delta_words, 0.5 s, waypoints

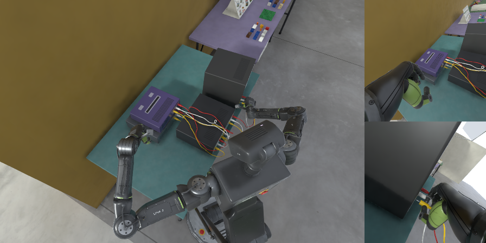R 464 1361 960, -7 92 39, 33 -35 88, 0, tips 20 35 106, 19 56 107, 7 45 62, -10 43 56, -22 42 51. L -171 973 491, 39 91 16, 38 0 -92, 11, tips 18 -29 106, 17 -65 107, 6 -43 74, -10 -40 66, -21 -39 60. Base. Camera 1391, 0 86 51, 100 0 0

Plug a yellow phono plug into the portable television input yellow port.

R left 10 away 4 cw 1 close 1t502516492i503484490m500500500r500500500l501499501 L right 1 near 1 tipaway 0 open 1t500500500i500500500m500500500r500500499l500500500 B500500500
